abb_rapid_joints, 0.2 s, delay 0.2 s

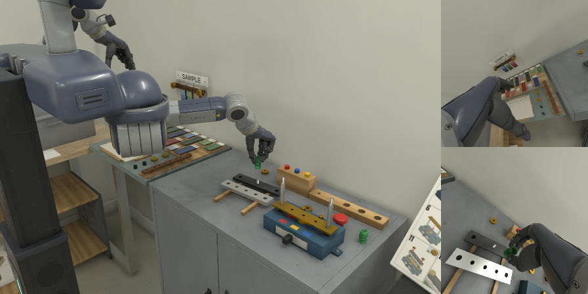R joints -63 77 89 97 -54 -63 -40, 550 -108 1039, 1 0 -100, 100 1 1, 13, tips 16 34 124, 24 63 125, 6 61 125, -10 43 56, -22 41 51. L joints 87 98 -31 118 98 -112 48, 322 331 1303, 0 -1 -100, -97 -26 0, 96, tips 15 12 123, 21 -106 124, 4 -106 125, -13 -107 122, -28 -104 102. Torso joints 672. Base. Camera -254 -840 1555, 61 69 -40, 74 -67 -2
T_ROB_R: MoveAbsJ [-62.6,77.3,88.6,97.5,-54.4,-62.9,-40.2], vmax, fine, tool0;
T_ROB_R: g_MoveTo 13.1;
T_ROB_R: Set_thumb [15.9,33.8,124.3];
T_ROB_R: Set_index [23.5,62.6,125.4];
T_ROB_R: Set_middle [5.7,61.2,125.2];
T_ROB_R: Set_ring [-10.1,43.1,55.8];
T_ROB_R: Set_little [-21.9,41.5,50.7];
T_ROB_L: MoveAbsJ [87.5,98.3,-31.3,118.3,98.4,-112.4,48.5], vmax, fine, tool0;
T_ROB_L: g_MoveTo 96.0;
T_ROB_L: Set_thumb [15.0,12.0,123.1];
T_ROB_L: Set_index [21.1,-105.7,124.2];
T_ROB_L: Set_middle [4.0,-106.2,125.3];
T_ROB_L: Set_ring [-12.5,-106.9,121.5];
T_ROB_L: Set_little [-28.1,-104.4,102.2];
Set_torso [672.2];
Set_base [0.0,0.0,0.0];

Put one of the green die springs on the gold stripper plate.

T_ROB_R: MoveAbsJ [-54.6,81.2,85.9,108.1,-52.6,-74.5,-55.9], vmax, fine, tool0;
T_ROB_R: g_MoveTo 0.0;
T_ROB_R: Set_thumb [14.8,43.2,121.3];
T_ROB_R: Set_index [22.5,57.8,123.5];
T_ROB_R: Set_middle [5.8,56.2,123.3];
T_ROB_R: Set_ring [-10.3,43.3,55.7];
T_ROB_R: Set_little [-21.5,41.5,50.7];
T_ROB_L: MoveAbsJ [87.5,98.1,-31.4,118.4,98.3,-112.4,48.5], vmax, fine, tool0;
Set_base [0.0,-0.1,0.0];
